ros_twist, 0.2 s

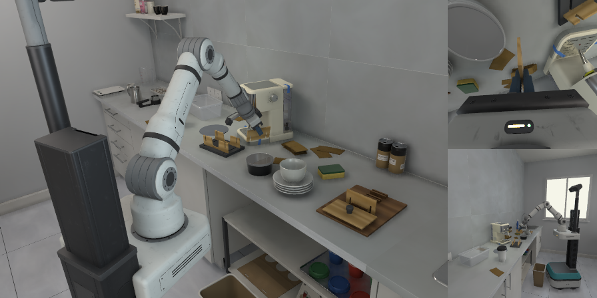R 767 64 149, 53 -11 -84, 53 82 23, 4. Base. Camera -544 -682 758, 74 53 -41, 56 -83 -6

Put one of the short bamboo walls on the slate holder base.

twist: {linear: {x: 0.038, y: 0.235, z: -0.037}, angular: {x: -0.29, y: 0.07, z: 0.46}}
gripper: {position: 0.000}
cmd_vel: {linear: {x: 0.000, y: 0.000}, angular: {z: 0.00}}
